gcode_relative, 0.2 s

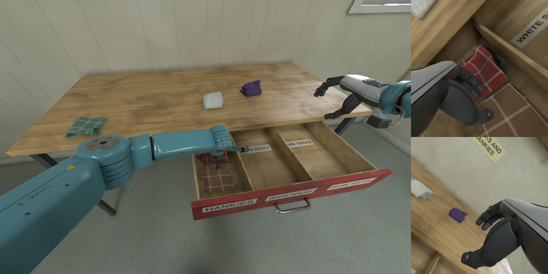R 596 -360 982, 49 8 -87, 85 15 50, 59, tips 15 10 124, 21 84 125, 4 84 125. L 582 -47 701, -19 -4 -98, -97 -16 19, 35, tips 15 -22 124, 22 -72 125, 4 -72 125. Base. Head 0 45. Camera 211 0 1227, 71 0 -71, 0 -100 0

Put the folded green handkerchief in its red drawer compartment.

T1 G91 G1 X0.0 Y0.0 Z0.0 A0.0 B0.0 C0.0 S59.9
T2 G91 G1 X0.1 Y0.2 Z13.9 A0.7 B-3.1 C0.0 S43.4
T2 M100 (thumb) 0.0 1.9 0.0
T2 M100 (index) 0.0 -1.3 0.0
T2 M100 (middle) 0.0 -1.4 0.0
